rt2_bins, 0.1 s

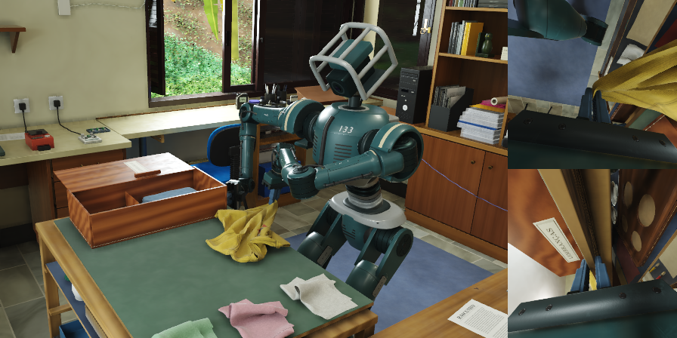R 322 -352 16, 87 49 -4, -4 0 -100, 12. L 185 -214 45, 5 -19 -98, 100 3 5, 4. Base. Camera 1279 1148 764, -56 -76 -32, -81 58 3

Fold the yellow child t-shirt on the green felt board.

0 130 128 128 128 128 128 240 128 128 128 128 128 128 255 124 128 128
